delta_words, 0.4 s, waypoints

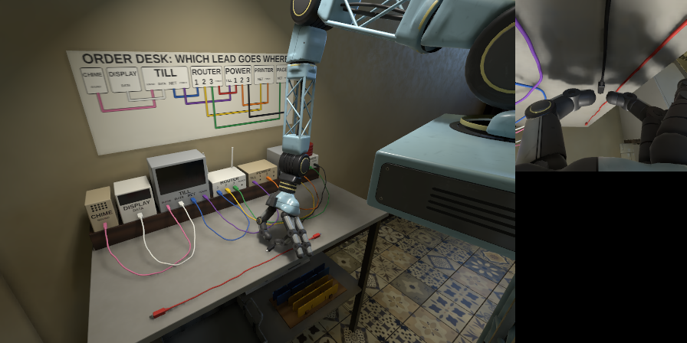R 38 540 639, -29 87 -40, 74 -6 -67, 16, tips 0 -21 158, 30 125 157, 0 18 160, -30 124 157. Base. Camera 1366, -1 40 92, 100 2 0

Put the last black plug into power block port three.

R down 20 open 1t500500500i500501500m500500500
